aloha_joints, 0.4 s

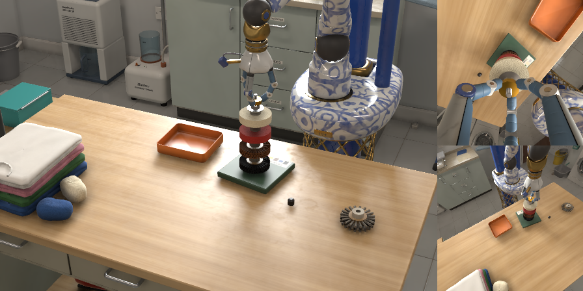R joints -26 18 -47 98 14 70 156, 476 -96 257, -1 0 -100, -100 1 1, 27, tips 0 -23 146, 18 10 146, -16 13 145. Torso joints 573. Base. Camera 2023 522 1105, -77 -37 -52, -42 91 -2
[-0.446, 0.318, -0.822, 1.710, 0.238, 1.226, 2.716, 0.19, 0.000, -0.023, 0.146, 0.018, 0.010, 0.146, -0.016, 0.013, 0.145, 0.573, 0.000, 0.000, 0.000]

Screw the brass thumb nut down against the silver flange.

[-0.444, 0.319, -0.822, 1.710, 0.240, 1.225, 2.716, 0.08, 0.001, -0.003, 0.136, -0.010, -0.005, 0.127, 0.005, -0.007, 0.129, 0.573, 0.000, 0.000, 0.000]
